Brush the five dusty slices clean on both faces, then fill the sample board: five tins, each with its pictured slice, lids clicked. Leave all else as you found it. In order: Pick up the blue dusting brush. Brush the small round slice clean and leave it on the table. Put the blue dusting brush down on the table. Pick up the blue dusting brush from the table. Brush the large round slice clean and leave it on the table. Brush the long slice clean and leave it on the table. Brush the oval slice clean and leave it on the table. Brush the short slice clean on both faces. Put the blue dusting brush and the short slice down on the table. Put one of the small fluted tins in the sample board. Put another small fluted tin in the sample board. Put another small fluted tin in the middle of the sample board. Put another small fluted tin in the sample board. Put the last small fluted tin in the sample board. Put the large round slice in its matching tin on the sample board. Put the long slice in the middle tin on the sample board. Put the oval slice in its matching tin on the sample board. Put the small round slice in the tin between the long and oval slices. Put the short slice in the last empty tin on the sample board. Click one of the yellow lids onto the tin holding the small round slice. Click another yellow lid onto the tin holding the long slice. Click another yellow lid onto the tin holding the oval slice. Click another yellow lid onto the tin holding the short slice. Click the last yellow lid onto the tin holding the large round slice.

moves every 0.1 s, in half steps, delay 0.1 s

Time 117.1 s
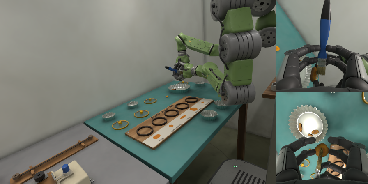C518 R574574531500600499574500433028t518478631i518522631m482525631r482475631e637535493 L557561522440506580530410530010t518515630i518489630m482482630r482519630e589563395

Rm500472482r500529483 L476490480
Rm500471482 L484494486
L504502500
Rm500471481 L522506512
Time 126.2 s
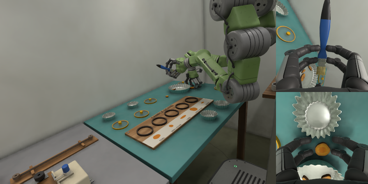C518 R598606550506600502534500406048t518468631i518532631m482532630r482468630e647550494 L543555511433528569514414549010t518515630i518489630m482482630r482519630e592561395

Rt500510500i500495500r500505500
R502500498t500505500i500495500m500495501r500505501
Rt500503500i500495500m500495501r500504501
Ri500495500m500500501r500500501
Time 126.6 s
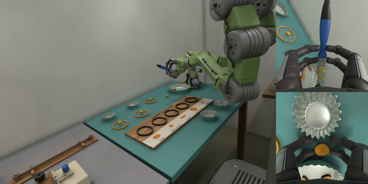C518 R598606550506600502534500406034t518477631i518527631m482528630r482473630e648550494 L543555511433528569514414549010t518515630i518489630m482482630r482519630e592561395

R502500498m500501500r500499500
Rt500498499i500499499m500497499r500503499
Rt500500499i500496498m500493498r500507498
R500498498t500502497i500493496m500489496r500511496
R500488498t500504498i500492497m500488496r500512496
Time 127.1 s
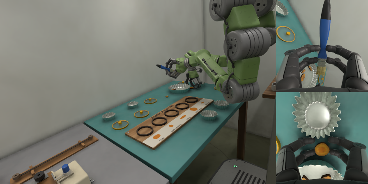C518 R598606550506600502534500406029t518476630i518522630m482526630r482474630e648550494 L543555511433528569514414549010t518515630i518489630m482482630r482519630e592561395

R500472498
R498444496
R490424490500498502500
R468422472496488510500
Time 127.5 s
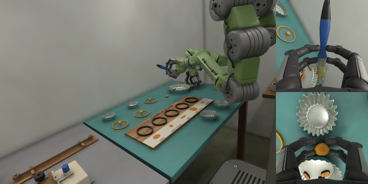C518 R598601550506600502534500406018t518480628i518514627m482526630r482475630e647548494 L543555511433528569514414549010t518515630i518489630m482482630r482519630e592561395

R447430453490480518500
R435434441488476520500
R431436437488474522500
R431438437488474522500
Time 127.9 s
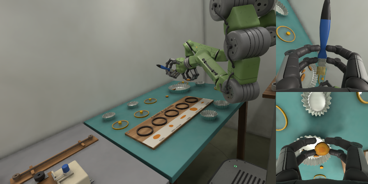C518 R588585541496600497545499411018t518480628i518514627m482526630r482475630e646543493 L543555511433528569514414549010t518515630i518489630m482482630r482519630e592561395

R435442441488476520500 L506500500
R458464461492486514500 L526502514
L548504531
R500498500 L560504541
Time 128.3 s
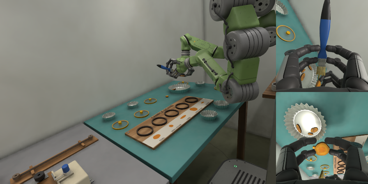C518 R575575530484598489558500419018t518480628i518514627m482526630r482475630e642540493 L545555512433528569514414549010t518515630i518489630m482482630r482519630e591561396

L558504541
L538502524
hold
L502500498
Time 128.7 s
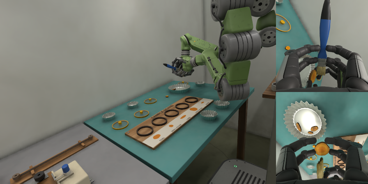C518 R574574530483598488558500419018t518480628i518514627m482526630r482475630e642540493 L555556520433528569515414549010t518515630i518489630m482482630r482519630e589563404

hold
hold
hold
hold
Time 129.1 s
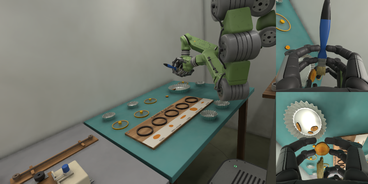C518 R574574530483598488558500419018t518480628i518514627m482526630r482475630e642540493 L555556520433528569514414549010t518515630i518489630m482482630r482519630e589563404

hold
hold
hold
L498504494512508510500
L498508492526514520500
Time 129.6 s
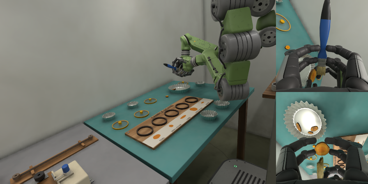C518 R574574530483598488558500419018t518480628i518514627m482526630r482475630e642540493 L555556520433527569515414548010t518515630i518489630m482482630r482519630e589563404

L500512490532518522500
L504512492530520520500
L512514500520514514500
L522512510
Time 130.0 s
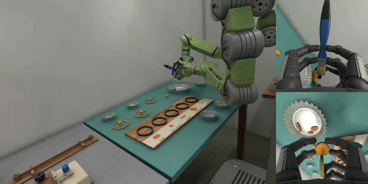C518 R574574530483598488558500419018t518480628i518514627m482526630r482475630e642540493 L555558519441503580533410528010t518515630i518489630m482482630r482519630e589563393

L526510518
L524510516
R502498498 L506502502
L486494486
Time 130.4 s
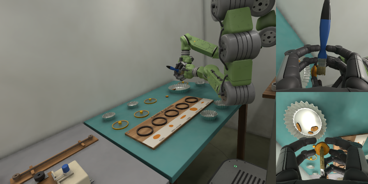C518 R574575530483598488558500419018t518480628i518514627m482526630r482476630e642540493 L560560522441500581535410525010t518515630i518489630m482482630r482519630e588564395

L476492478
L478492482
L496498496
L516504510
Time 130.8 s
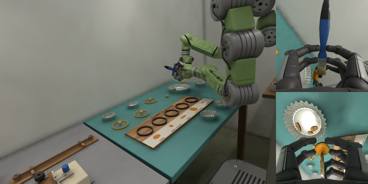C518 R574574529483598488558500419018t518480628i518514627m482526631r482475631e642540493 L556559519441500581534410525010t518515630i518489630m482482630r482519630e589563392

L526508516
L524506514
L508500502
L488494488
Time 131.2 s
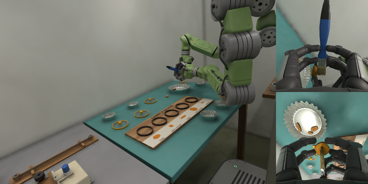C518 R574574530483598488558500419018t518480628i518514627m482526631r482476631e642540493 L560560522441500581534410525010t518515630i518489630m482482630r482519630e588563394

L476490480
L478490482
L496498494
L514504508
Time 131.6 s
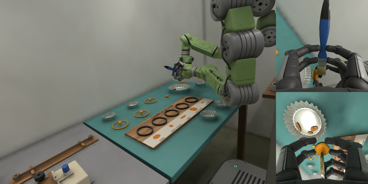C518 R574574530483598488558500419018t518480628i518514627m482526631r482476631e642540493 L556559519441500581534410525010t518515630i518489630m482482630r482519630e589563392

L526508518
L524506516
L508500502
L488494488
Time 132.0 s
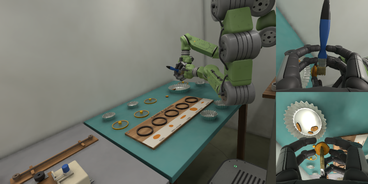C518 R574574530483598488558500419018t518480628i518514627m482526631r482476631e642540493 L560560522441500581534410525010t518515630i518489630m482482630r482519630e588563395

L476492480
L478490482
L496498494m500507498
L516504508
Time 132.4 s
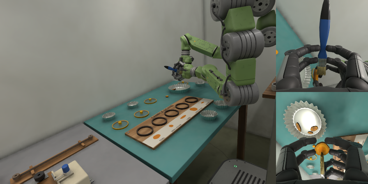C518 R574574530483598488558500419018t518480628i518514627m482526631r482476631e642540493 L556559519441500581534410525010t518515630i518489630m482482630r482519630e589563392

L526508516
L524506516
L506500502
L486494488
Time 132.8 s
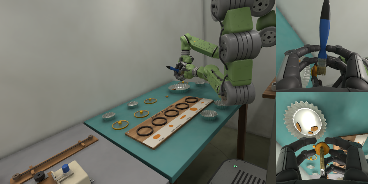C518 R574574530483598488558500419018t518480628i518514627m482526631r482476631e642540493 L560560522441500581534410525010t518515630i518489630m482482630r482519630e588563394

L476490480
L478488482498498498500
L488488492488492492500
L500486504476486484500
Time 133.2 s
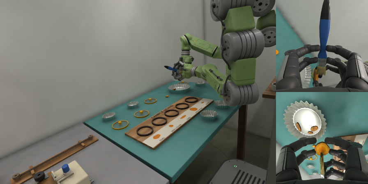C518 R574574530483598488558500419018t518480628i518514627m482526631r482476631e642540493 L555559519440502580533410527010t518515630i518489630m482482630r482519630e589563392

L508486512470484480500
L510488512470484480500
L508492508480490486500
hold
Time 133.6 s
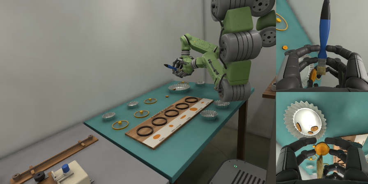C518 R574574530483598488558500419018t518480628i518514627m482526631r482476631e642540493 L556557521434526571517413547010t518515630i518489630m482482630r482519630e589563402

hold
hold
Lt500496498m500508496
hold
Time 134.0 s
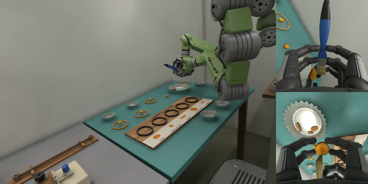C518 R574574530483598488558500419018t518480628i518514627m482526631r482476631e642540493 L556557521434528570515414549010t518515630i518489630m482482630r482519630e589562404

hold
hold
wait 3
L498502492512506508500
L494504488524514518500
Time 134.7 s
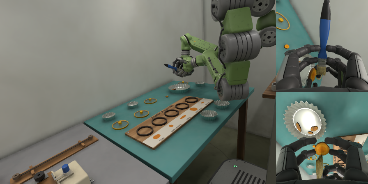C518 R574574530483598488558500419018t518480628i518514627m482526631r482476631e642540493 L556557521434527570516414548010t518515630i518489630m482482630r482519630e589562404

L494508484532518522500
L496510486530516522500
L510512496520512514500
L522514510
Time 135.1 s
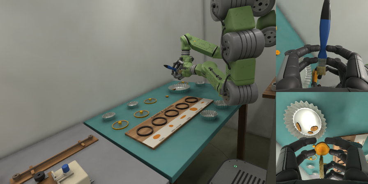C518 R574574530483598488558500419018t518480628i518514627m482526631r482476631e642540493 L555558519440503580533410528010t518515630i518489630m482482630r482519630e589562393

L526510518
L522510516
L506504500
L488494486
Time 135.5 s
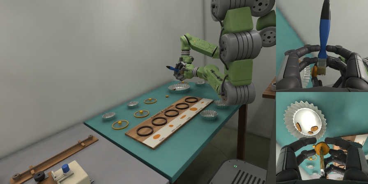C518 R574575530483598488558500419018t518480628i518514627m482526631r482476631e642540493 L560560522441500581535410525010t518515630i518489630m482482630r482519630e588563394

L476490480
L478490482
L496498494
L516504508
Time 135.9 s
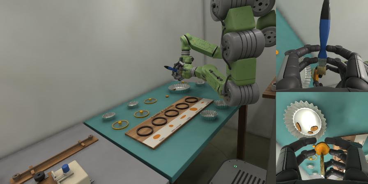C518 R574574530483598488558500419018t518480628i518514627m482526631r482476631e642540493 L556559519441501581534410525010t518515630i518489630m482483630r482519630e589563391

L526508516
L524508516
L506502502
L488494488
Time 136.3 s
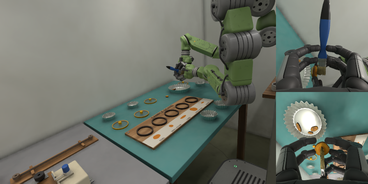C518 R574575530483598488558500419018t518480628i518514627m482526631r482476631e642540493 L560560522441500581534410525010t518515630i518489630m482483630r482519630e588563394

L476490480
L478490482
L496498494
L516504510
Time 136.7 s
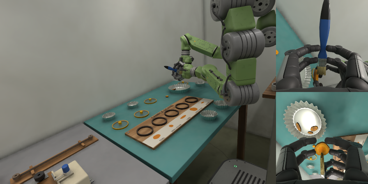C518 R574574530483598488558500419018t518480628i518514627m482526631r482476631e642540493 L556559519441501581534410525010t518515630i518489630m482483630r482519630e589562391

L526508518
L524506516
L506500500
L488494488
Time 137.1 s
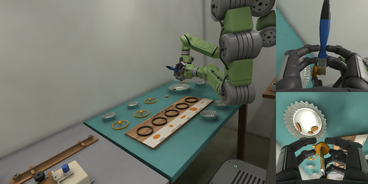C518 R574574530483598488558500419018t518480628i518514627m482526631r482476631e642540493 L560560522441500581534410525010t518515630i518489630m482483630r482519630e588563394

L476490480
L476490482498498498500
L486488492488492492500
L500486504476486484500
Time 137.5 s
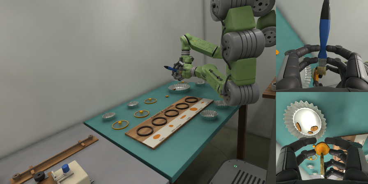C518 R574574530483598488558500419018t518480628i518514627m482526631r482476631e642540493 L555559519440503580533409527010t518515630i518489630m482483630r482519630e589562391

L508484512470482480500
L510486512470484480500
L510492506480490486500
hold
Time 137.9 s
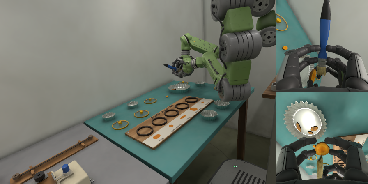C518 R574574530483598488558500419018t518480628i518514627m482526631r482476631e642540493 L556557521434526571517413547010t518515630i518489630m482483630r482519630e589562402

L502498498
hold
hold
hold
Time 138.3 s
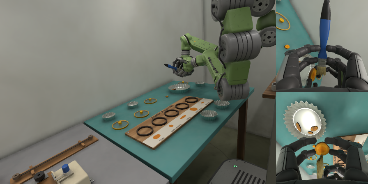C518 R574574530483598488558500419018t518480628i518514627m482526631r482476631e642540493 L556557521434528569515414549010t518515630i518489630m482483630r482519630e589562404

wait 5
L484500484520510514500
L472504470538520524500
L472528466544518513500
L478554472542512491500
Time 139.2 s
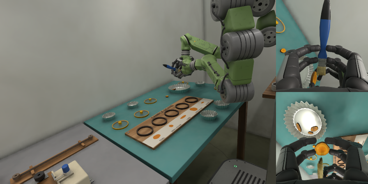C518 R575575530483598488558500419018t518480628i518514627m482526631r482476631e642540493 L553557518436513576525410536010t518515630i518489630m482483630r482519630e589562395

L480578480538506470500
L486586486532502460500
L504566500524500468500
L522540512514500482500
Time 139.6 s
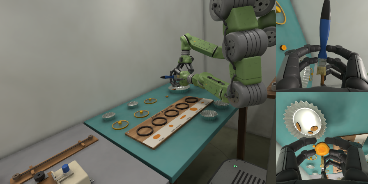C518 R574574530483598488558500419018t518480628i518514627m482526631r482476631e642540493 L549571514441501581511401509010t518515630i518489630m482483630r482519630e592562387

L530518518506500492500
L530508518
L530500518
L526500516
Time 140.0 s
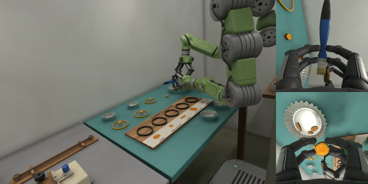C518 R574574530483598488558500419018t518480628i518514627m482526631r482476631e642540493 L554576517441500581503400503010t518515630i518489630m482483630r482519630e590564391

L506496504
L488492490
L476490480
L478488482
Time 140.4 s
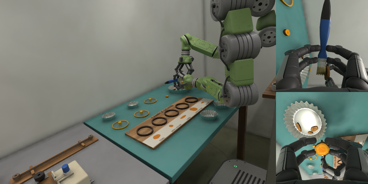C518 R574574530483598488558500419018t518480628i518514627m482526631r482476631e642540493 L556576519441501581503400503010t518515630i518489630m482482630r482519630e589564392

L496496494
L516502508
L526506518
L524506516
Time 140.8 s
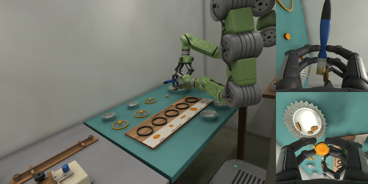C518 R574574530483598488558500419018t518480628i518514627m482526631r482476630e642540493 L554575517441501581503400503010t518515630i518489630m482482630r482519630e590564390

L506500502
L488494488
L478490480
L478490482
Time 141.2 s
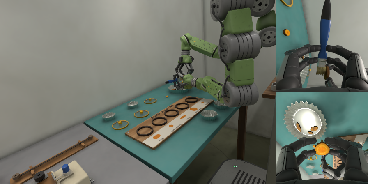C518 R574574530483598488558500419018t518480628i518514627m482526631r482476631e642540493 L555576519441501581503400503010t518515630i518489630m482482630r482519630e589564391

L496496494
L514504510
L526506518
L524506516
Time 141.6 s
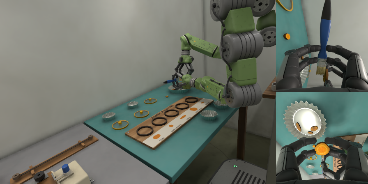C518 R574574530483598488558500419018t518480628i518514627m482526631r482476630e642540493 L554575517441501581503400503010t518515630i518489630m482482630r482519630e590564390

L508500502
L488494488
L476490480
L478490482
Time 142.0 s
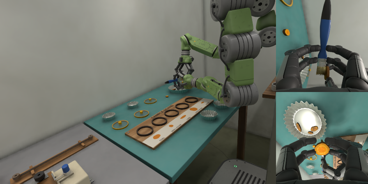C518 R574574530483598488558500419018t518480628i518514627m482526631r482476631e642540493 L556576519441501581503400503010t518515630i518489630m482482630r482519630e589564392

L496498494
L516504508
L526506516
L524506516
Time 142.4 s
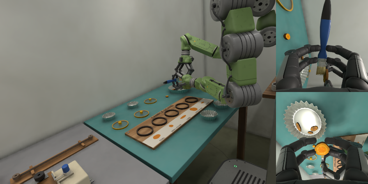C518 R574574530483598488558500419018t518480628i518514627m482526631r482476631e642540493 L554575517441501581503400503010t518515630i518489630m482482630r482519630e590564390

L506500502
L488494490
L478490482
L476494480498500498500
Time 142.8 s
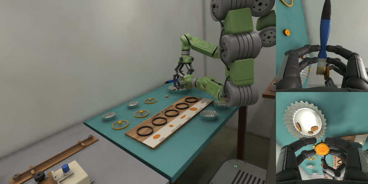C518 R574574530483598488558500419018t518480628i518514627m482526631r482476630e642540493 L555576519441501581503400503010t518515630i518489630m482482630r482519630e589564392

L486520486490500488500
L498542492480500478500
L504538498482500480500
L504520498490500490500
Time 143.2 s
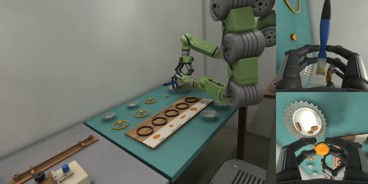C518 R574574530483598488558500419018t518480628i518514627m482526631r482476631e642540493 L552580516442511581495401510010t518515630i518489630m482482630r482519630e591563389

hold
hold
hold
L468498476
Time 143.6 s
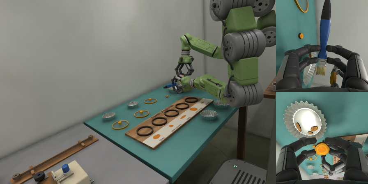C518 R574574530483598488558500419018t518480628i518514627m482526631r482476631e642540493 L553583516443517580491402514010t518515630i518489630m482482630r482519630e591563389

L439494455
L437478451492498506500
R506502502 L450458463486498512500
R528520520504508492500 L462440474480496518500e518492496
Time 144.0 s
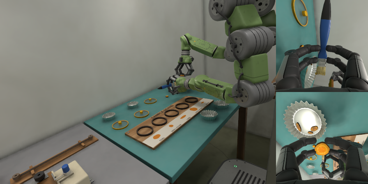C518 R574574530483598488558500419018t518480628i518514627m482526631r482476631e642540493 L542580508442519579493402518010t518515630i518489630m482482630r482519630e596561384

R551538543508518484500 L470430482474496520500e510498504
R563548553510522480500 L476426486472498520500
R565550555510522480500 L476426486472498522500
R565550553510522480500 L476426484472496522500
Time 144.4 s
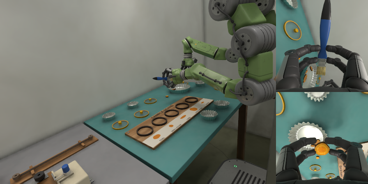C518 R585583539493600495548499412018t518480628i518514627m482526631r482476631e644542493 L535566504438525574505407535010t518515630i518489630m482482630r482519630e599559385

R561550551512522482500 L476432484474496520500
R550554541510518486500 L486456490484498514500
R534558528506512490500 L496482496
R518560514504506494500e504516498
